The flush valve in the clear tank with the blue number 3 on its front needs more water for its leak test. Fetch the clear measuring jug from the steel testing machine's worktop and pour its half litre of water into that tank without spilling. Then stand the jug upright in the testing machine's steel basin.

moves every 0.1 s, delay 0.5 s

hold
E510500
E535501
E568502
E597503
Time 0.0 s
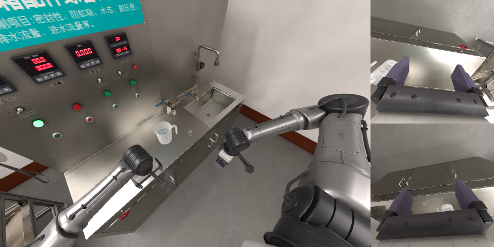C551 R548647311500600500429500430094e625573319 L461645290500600500429500430094e413605224 E456551

E608504
E599503
E570502
hold
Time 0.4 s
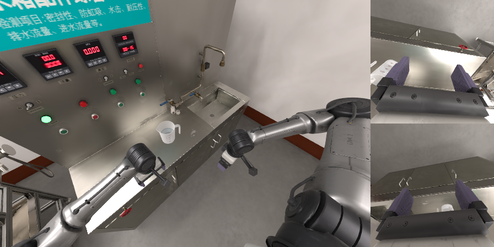C551 R554647307500600500424500435094e631573311 L465645293500600500424500435094e413605230 E460551

hold
hold
hold
hold
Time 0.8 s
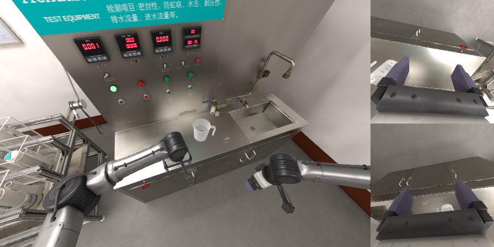C552 R581647279500600500404500472094e652573250 L494644302500600500404500472094e421605266 E484551

hold
hold
B500497505
B500489517
B500478534
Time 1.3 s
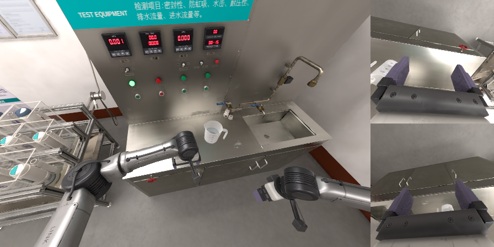C552 R585647271500600500402500480094e654573236 L501644302500600500402500481094e424605273 E489552

B499467549
B498459561
B496453568
B494451573
B491452573
B489456568
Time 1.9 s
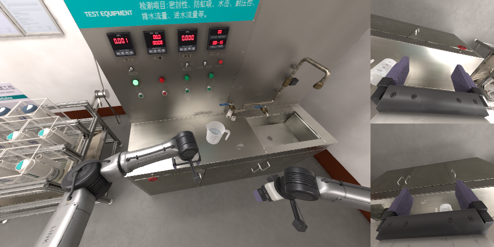C552 R585647271500600500402500480094e654573236 L501644302500600500402500481094e425605273 E489552

B489462560
B490470549
B491479535
B495489518
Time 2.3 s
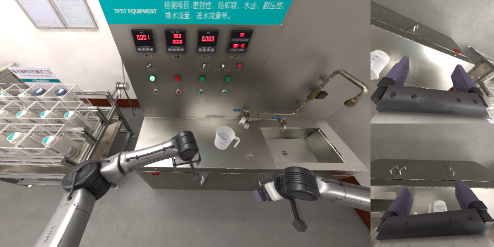C552 R585647271500600500402500480094e654573236 L501644302500600500402500481094e424605273 E489552

hold
hold
hold
hold
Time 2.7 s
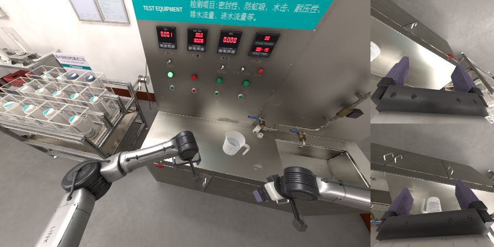C552 R586647271500600500402500480094e654573236 L501644302500600500402500481094e424605273 E489552

hold
hold
hold
R501501502 L498500500
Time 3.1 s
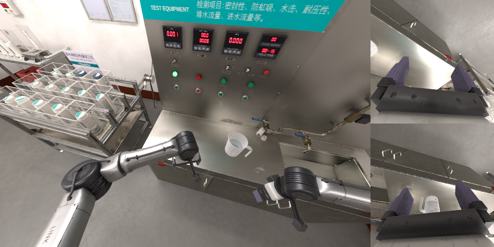C552 R585647271500600500402500480094e654573236 L501644302500600500402500481094e424605273 E489552

R505504511501497501500 L490500503
R510508522503493502500 L479500506
R516512533505489503500 L467500509
R520516541506486503500 L459500511
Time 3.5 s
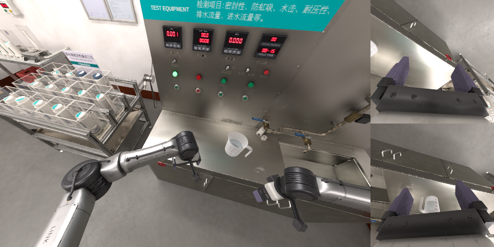C552 R585647271500600500402500480094e654573236 L501644302500600500402500481094e424605273 E489552

R522517545506485503500 L455500512
R522517546507485503500 L454500512
R523517547507485504500 L455500512
R523518547507485504500 L457500511
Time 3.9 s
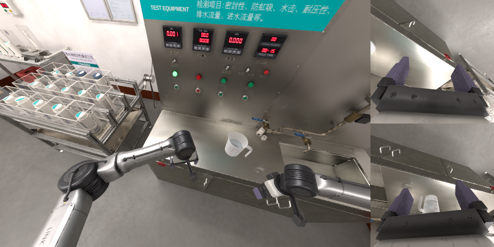C552 R587649276499600502403499476094e654573236 L497645303500600500402500481094e421604272 E489552

R522518546507485503500 L465500509e478492490
R522517546507485503500 L474500507
R522517546507485503500 L486500504
R521516543506486503500
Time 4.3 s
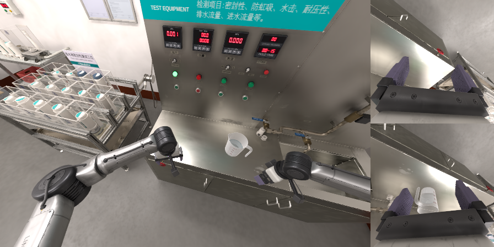C552 R596655293493599509410497456094e654579236 L479644308500600500402500481094e408603267 E489552

R517514535505489503500 L500500500
R512510527504491502500
R507506515
hold
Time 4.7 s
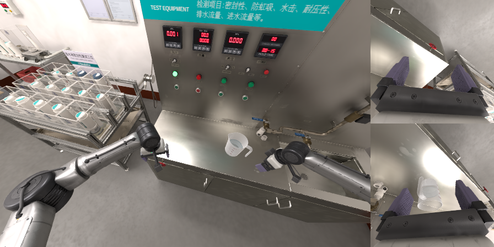C552 R605663313484597516422498438094e651594237 L464644311500600500402500481094e398600263 E489552

R500500500501500500500
hold
hold
R495508505499500499461
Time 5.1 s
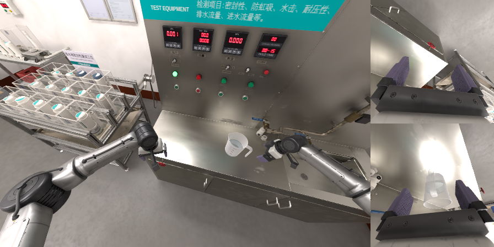C552 R613668328477595519434499425094e645606242 L463644312500600500402500481094e398600262 E489552

R488516511
R480525516499500499500
R477529519499500498500
R477530519498501498500
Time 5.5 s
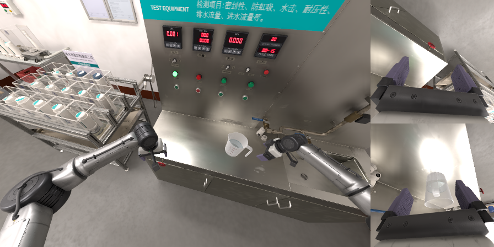C552 R613669329476595520435500424094e644607243 L463644312500600500402500481094e398600262 E489552

R478528519499501498500
R483522515499500498500
R488516509
R495508505
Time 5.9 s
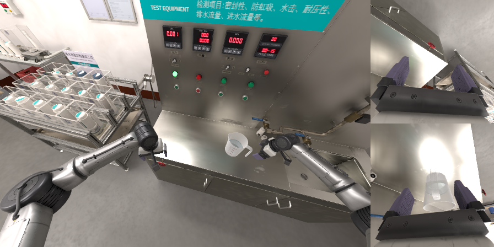C552 R609675333477596519435500424085e639614247 L463644312500600500402500481094e398600262 E489552

hold
hold
hold
R500500500500500500460
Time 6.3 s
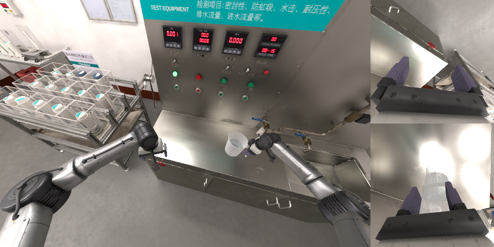C552 R600686340480597517435500424055e628623255 L463644312500600500402500481094e398600262 E489552

R500500500500500500460
R500500500500500500460
hold
R500500500500501500460
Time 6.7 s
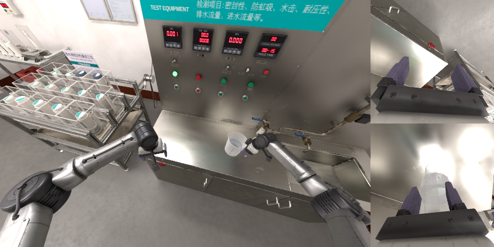C552 R599688342480597517435500424055e626625257 L463644312500600500402500481094e398600262 E489552

R500500501500501500460
R500500501500500500464
R499500500
hold
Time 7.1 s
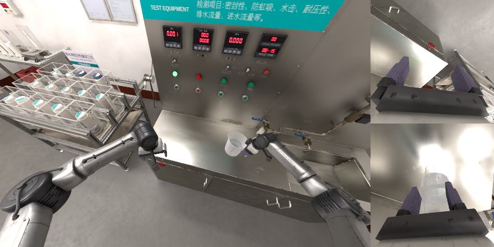C552 R599688342480597516435500424054e626625257 L463644312500600500402500481094e398600262 E489552

hold
R499496500
R499490499
R499482498501502500500
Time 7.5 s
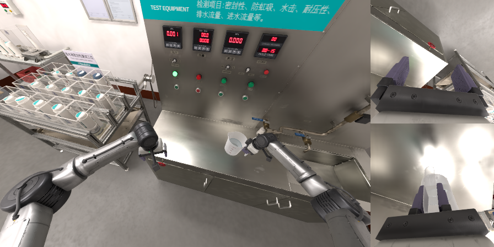C552 R599688342481597517434500424022e626625257 L463644312500600500402500481094e398600262 E489552

R498474498502507501500
R496470494502511502500
R493472488501514502500
R491476485501517502500
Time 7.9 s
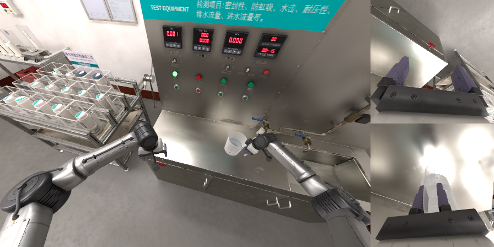C552 R599688341481597516434500424022e626625257 L463644312500600500402500481094e398600262 E489552

R490480482501518502500
R490482481502518501500
R489484481502518501500
R489486481501518502500
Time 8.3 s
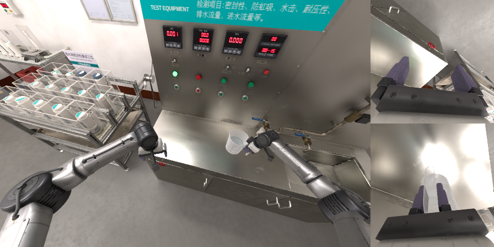C552 R598680339483597518428500431022e630622255 L463644312500600500402500481094e398600262 E489552

R489487481501518502500
R489488482502518501500
R488488482502518501500
R488488483502518501500
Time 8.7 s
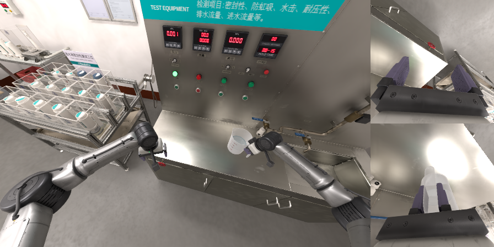C552 R594671332489597522413501451022e635619249 L463644312500600500402500481094e398600262 E489552

R488489484502518501500
R488489485502518501500
R487489485501518501500
R487489486501518500500
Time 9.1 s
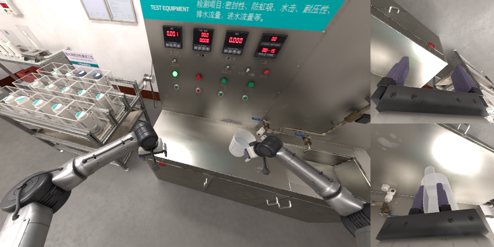C552 R589667324495597525403501476022e638618245 L463644312500600500402500481094e398600262 E489552

R487488488502518500500
R488488489502518500500
R489489489502518500500
R489489489502518500500
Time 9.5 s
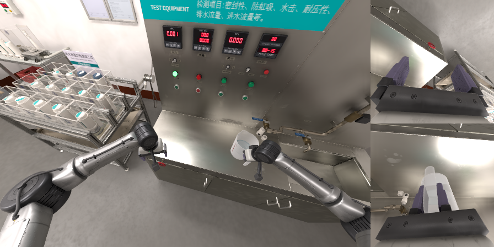C552 R584662316501596526400500503022e637620243 L463644312500600500402500481094e398600262 E489552

R488489490502518500500e490509505
R489489491502518499500e492503510
R490488493502517499500e494499512
R490488493502517499500e495498513
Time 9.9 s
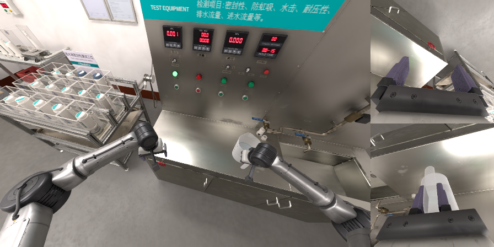C552 R579658311508596525405501530022e634625243 L463644312500600500402500481094e398600262 E489552

R490489493501518499500e496498514
R491489494501518499500e494498515
R492488495502518499500e497492516
R492488495502518499500e503481520
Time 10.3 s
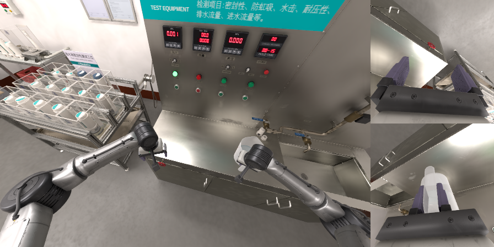C552 R574655306515596522416501555022e630629246 L463645312500600500402500481094e398600262 E489552

R494489495502518499500e506473523
R495489496501518499500e506472523
R496488496501518498500e503473522
R496488497501518498500e501476520
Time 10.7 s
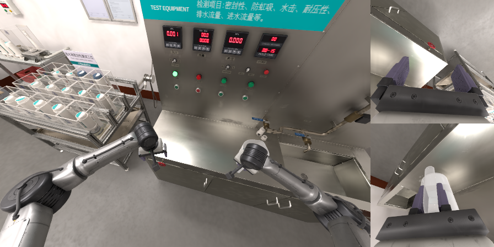C552 R570651303521596517434501575022e627628252 L463645312500600500402500481094e398600262 E489552

R497489497501517498500e500478517
R498490497501516498500e499482514
R498491497501514498500e499485512
R499492498500511498500e499489509
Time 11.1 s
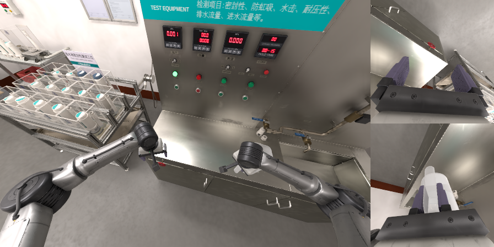C552 R567647300524596512456500590022e628619260 L463645312500600500402500481094e398600262 E489552

R500493499500508498500e499492507
R500495500500505498500e499495505
hold
hold
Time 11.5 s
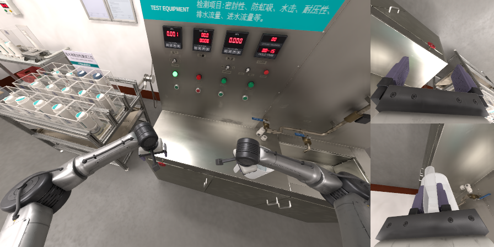C552 R566643299527596505481500598022e628610267 L463645312500600500402500481094e398600262 E489552

R501498501501500498500
hold
R501498500500500497500
R500498500
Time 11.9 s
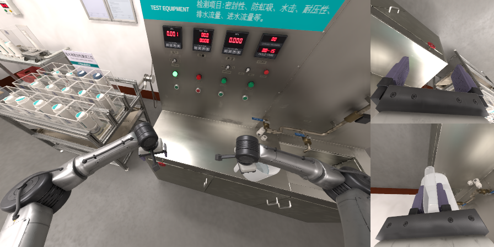C552 R565641298528596502494500600022e628607269 L463645312500600500402500481094e398600262 E489552

hold
hold
hold
hold
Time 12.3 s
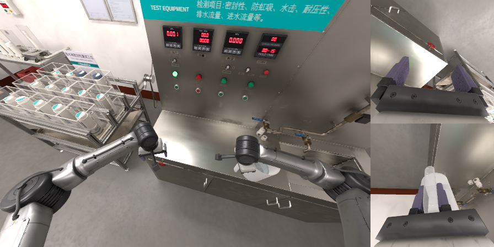C552 R565641298528596502494499600022e628606269 L463645312500600500402500481094e398600262 E489552

R501497501
hold
hold
hold
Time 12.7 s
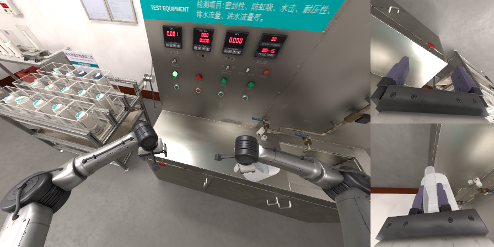C552 R565641298529596502494500600022e628607270 L463645312500600500402500481094e398600262 E489552

B500502500
B502505500
B505510500
B508515500
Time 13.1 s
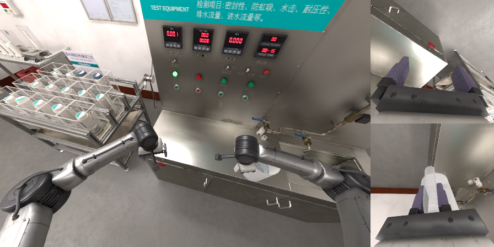C552 R565641298529596502494500600022e628607270 L463645312500600500402500481094e398600262 E489552

B510521500
B512526500
B515531500
B517535500
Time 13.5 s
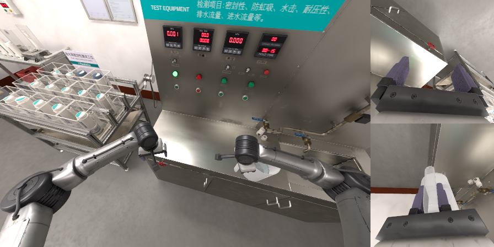C552 R565641298529596502494500600022e628606270 L463645312500600500402500481094e398600263 E489552

B519540500
B521544500
B523548500
B525552500
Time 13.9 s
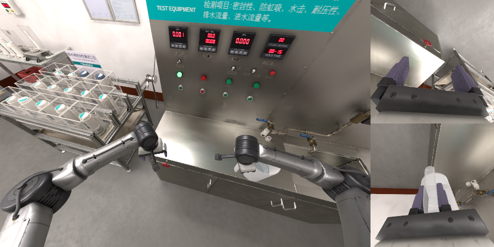C552 R565641298529596502494500600022e628606270 L463645312500600500402500481094e398600262 E489552

B527555500
B528559500
B529562500
B531564500
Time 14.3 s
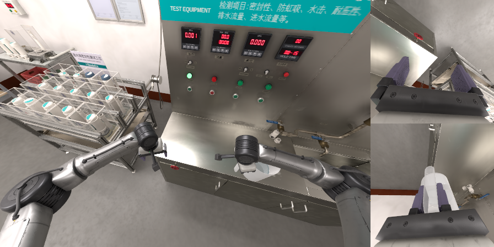C552 R565641298529596502494500600022e628606270 L463645312500600500402500481094e398600262 E489552

B532565500
B532567500
B533569500
R500499500 B533570501
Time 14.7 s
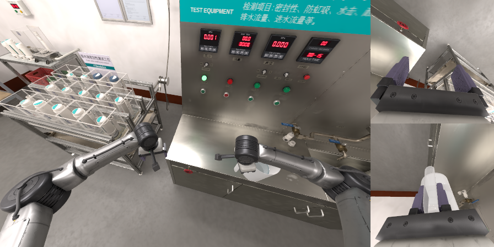C552 R565641298529596502494500600022e628607270 L463645312500600500402500481094e398600262 E489552

B533570501
B534569500
B534569500
B533568500
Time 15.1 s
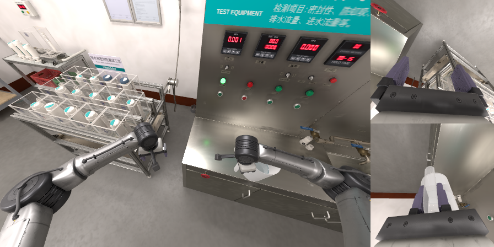C552 R565641298529596502494500600022e628607270 L463645312500600500402500481094e398600262 E489552

B532567500
B531565500
B530563500
B529561500
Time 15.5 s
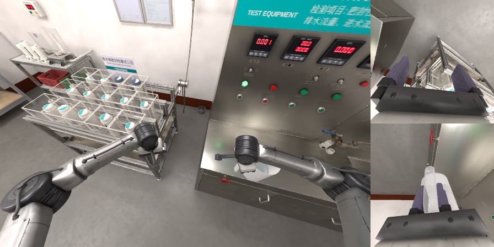C552 R565641298529596502494500600022e628606270 L463645312500600500402500481094e398600263 E489552

B528558500
B527555500
B525551500
B523547500
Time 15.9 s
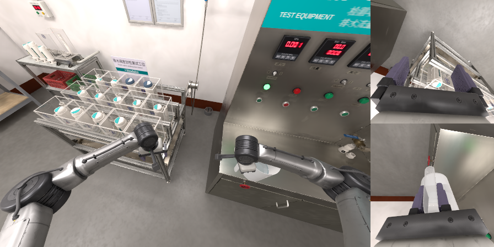C552 R565641298529596502494500600022e628607270 L463645312500600500402500481094e398600262 E489552

B521543500
B519539500
B516535500
B514530500
